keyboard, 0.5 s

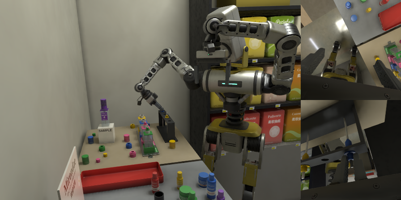R 55 433 1462, 68 73 -1, 1 0 100, 13. L 236 159 891, 0 100 0, -86 0 51, 110. Base. Camera 1395, -1 24 97, 100 5 0

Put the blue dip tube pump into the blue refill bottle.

R> r54 x4
